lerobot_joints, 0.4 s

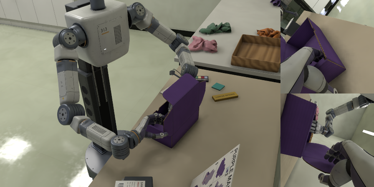R joints 30 27 -16 68 118 -85 -157, 592 -147 152, 59 77 -24, -73 64 24, 39, tips 15 20 124, 21 74 125, 4 74 125, -13 75 121, -27 77 109. L joints 30 41 -50 102 74 -62 -51, 453 117 15, 8 -1 -100, -4 100 -2, 96, tips 15 12 123, 21 -105 124, 5 -103 124, -13 -107 121, -28 -103 103. Torso joints 721. Base. Camera 1185 -814 964, -60 56 -57, 71 70 -7
{"right_j1.pos": 30.2, "right_j2.pos": 26.7, "right_j3.pos": -16.2, "right_j4.pos": 67.9, "right_j5.pos": 118.0, "right_j6.pos": -84.9, "right_j7.pos": -157.0, "right_grip.pos": 41, "right_thumb_x.pos": 15.4, "right_thumb_y.pos": 19.8, "right_thumb_z.pos": 124.0, "right_index_x.pos": 20.8, "right_index_y.pos": 73.8, "right_index_z.pos": 125.2, "right_middle_x.pos": 4.2, "right_middle_y.pos": 74.1, "right_middle_z.pos": 125.4, "right_ring_x.pos": -12.6, "right_ring_y.pos": 74.7, "right_ring_z.pos": 121.4, "right_little_x.pos": -27.0, "right_little_y.pos": 76.6, "right_little_z.pos": 109.3, "left_j1.pos": 29.7, "left_j2.pos": 41.5, "left_j3.pos": -50.3, "left_j4.pos": 101.9, "left_j5.pos": 74.1, "left_j6.pos": -61.5, "left_j7.pos": -51.3, "left_grip.pos": 100, "left_thumb_x.pos": 14.8, "left_thumb_y.pos": 11.9, "left_thumb_z.pos": 123.0, "left_index_x.pos": 21.1, "left_index_y.pos": -105.5, "left_index_z.pos": 124.3, "left_middle_x.pos": 4.8, "left_middle_y.pos": -102.8, "left_middle_z.pos": 124.3, "left_ring_x.pos": -12.9, "left_ring_y.pos": -107.0, "left_ring_z.pos": 121.3, "left_little_x.pos": -27.9, "left_little_y.pos": -103.0, "left_little_z.pos": 103.0, "t1.pos": 720.5, "forward.pos": 0.0, "left.pos": 0.0, "turn_left.pos": 0.0}

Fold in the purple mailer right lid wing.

{"right_j1.pos": 21.3, "right_j2.pos": 28.6, "right_j3.pos": -16.2, "right_j4.pos": 81.9, "right_j5.pos": 118.3, "right_j6.pos": -79.3, "right_j7.pos": -154.0, "right_grip.pos": 30, "right_thumb_x.pos": 15.5, "right_thumb_y.pos": 19.5, "right_thumb_z.pos": 124.0, "right_index_x.pos": 20.8, "right_index_y.pos": 74.0, "right_index_z.pos": 125.1, "right_middle_x.pos": 4.2, "right_middle_y.pos": 74.1, "right_middle_z.pos": 125.4, "right_ring_x.pos": -12.6, "right_ring_y.pos": 74.8, "right_ring_z.pos": 121.3, "right_little_x.pos": -27.1, "right_little_y.pos": 76.1, "right_little_z.pos": 109.3, "left_j1.pos": 29.6, "left_j2.pos": 40.5, "left_j3.pos": -51.5, "left_j4.pos": 99.7, "left_j5.pos": 72.9, "left_j6.pos": -61.6, "left_j7.pos": -51.7, "left_grip.pos": 100, "left_thumb_x.pos": 14.8, "left_thumb_y.pos": 11.8, "left_thumb_z.pos": 123.0, "left_index_x.pos": 20.9, "left_index_y.pos": -105.6, "left_index_z.pos": 124.2, "left_middle_x.pos": 3.2, "left_middle_y.pos": -106.7, "left_middle_z.pos": 126.8, "left_ring_x.pos": -12.8, "left_ring_y.pos": -106.5, "left_ring_z.pos": 121.7, "left_little_x.pos": -27.9, "left_little_y.pos": -104.0, "left_little_z.pos": 102.4, "t1.pos": 720.2, "forward.pos": 0.1, "left.pos": -0.1, "turn_left.pos": 0.0}
